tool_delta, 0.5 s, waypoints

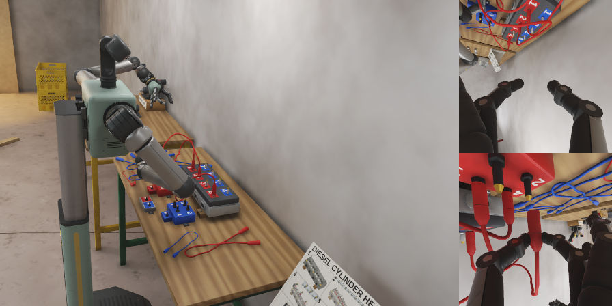R -302 884 1889, 17 49 85, -98 -3 21, 10, tips 0 -14 143, 23 78 145, 0 13 146, -23 79 145. L -298 593 2120, 69 54 -49, 58 0 82, 34, tips 0 27 145, 23 -103 129, 0 -25 147, -23 -103 129. Base. Camera 1026, 3 38 92, 100 -9 0

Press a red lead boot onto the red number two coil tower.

R514500511500500501490t500537473i500499500m500447450r500500500 L500501500500500500499t500500500i500500500m500500500r500500500 B500500500
